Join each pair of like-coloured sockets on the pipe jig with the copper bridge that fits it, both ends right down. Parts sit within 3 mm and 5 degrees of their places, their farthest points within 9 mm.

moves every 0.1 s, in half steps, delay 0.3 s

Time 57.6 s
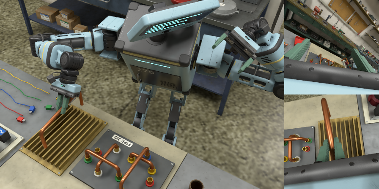C545 R421720444476581447409499541014e385697528 L575649443436506424429457556110e656706471

R561500463498462500500
R561498465500462500500
R563500464500460498500
R563498462500460498500
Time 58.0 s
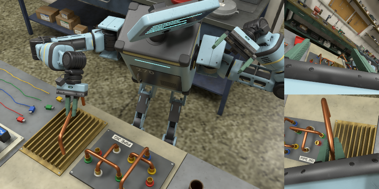C545 R434717436492582443401499512014e388696520 L575649443436506424429457556110e656706471

R561498465500462500500
R561500465500462500500
R561500467500462500500
R561498467500462498500
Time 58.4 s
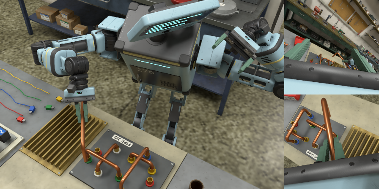C545 R447717428510582443401500483014e392697512 L575649443436506424429457556110e656706471

R561498467498462498500
R561502467498460500500
R559508467500460500500
R559516467500462500500
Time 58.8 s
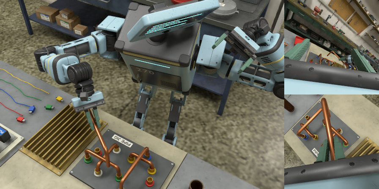C545 R461717420526582449411501455014e399698503 L575649443436506424429457556110e656706471

R560542469500462500500
R556566471500464500500
R546572474500470500500
R534562481498478500500
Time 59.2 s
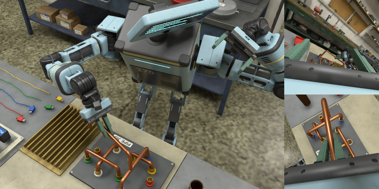C545 R474719413541581459428501431014e408701493 L575649443436506424429457556110e656706471

R519536490498488500500
R506512497
hold
hold
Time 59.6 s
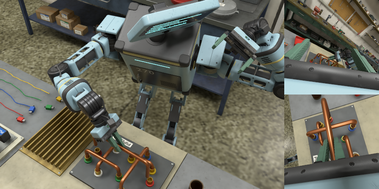C545 R484733407549581469445501416014e416709486 L575649443436506424429457556110e656706471

R500504500500500498500
R502508500
R500510500
R500510500e498498500
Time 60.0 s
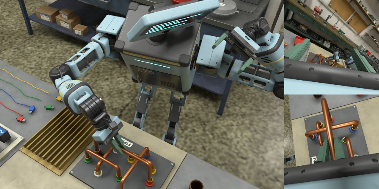C545 R485734407550581469447501415014e417710485 L575649443436506424429457556110e656706471

R500512500
R500514500500498500500
R500518500
R500524500
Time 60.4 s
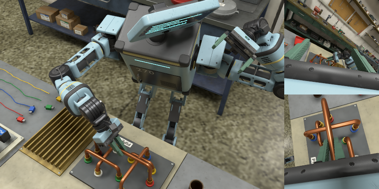C545 R485737406551581469447501415014e416711486 L575649443436506424429457556110e656706471

R498530500
R498532500
R500532500
R500534500
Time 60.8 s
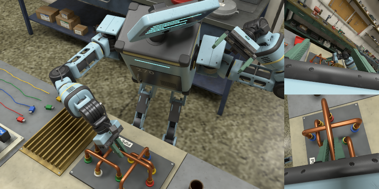C545 R485740407551580469448501415014e416712486 L575648443436506424429457556110e656706471

R498536500
hold
hold
hold
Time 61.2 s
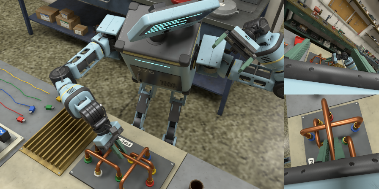C545 R485742407551580469448500415014e416713486 L575648444436506424429457556110e656706471

R498520500
R498508500
R498504500
R500502500504500504520
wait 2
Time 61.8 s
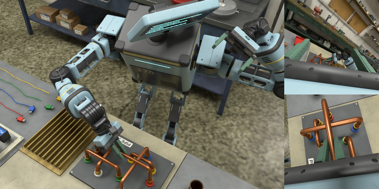C545 R485742406552580469448501415014e416714486 L575649443436506424429457556110e656706471

hold
hold
hold
R500498500
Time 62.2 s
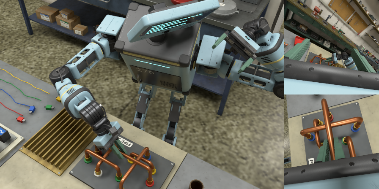C545 R485741406552580469447501415014e416713486 L575648443436506424429457556110e656706471

hold
hold
hold
R498488502
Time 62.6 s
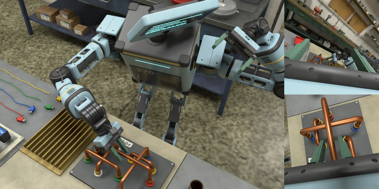C545 R485742406551581470448502415034e416713486 L575648443436506424429457556110e656706471

R492470505
R479444512
R466426521
R454418528
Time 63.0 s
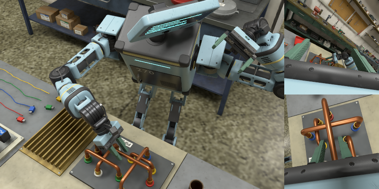C545 R485740407551581470448502415034e416713486 L575649443436506424429457556110e656706471

R450420530
R460438524
R475460514
R489482507
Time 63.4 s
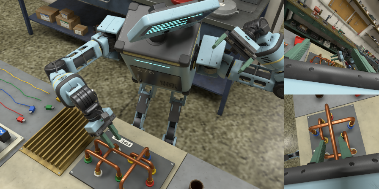C545 R478727411551581470447501415034e412706489 L575648443436506424429457556110e656706471

hold
hold
hold
hold
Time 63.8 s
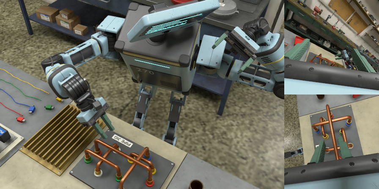C545 R472717414551581470448501415034e408702492 L575649443436506424429457556110e656706471

hold
hold
hold
hold
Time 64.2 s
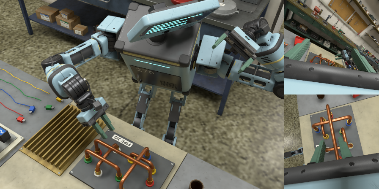C545 R472717414551581470448502415034e408702492 L575649443436506424429457556110e656706471

hold
hold
hold
hold
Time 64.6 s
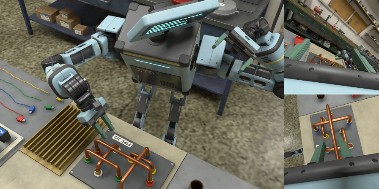C545 R472717414551581470448502415034e408702492 L575649443436506424429457556110e656706471

done
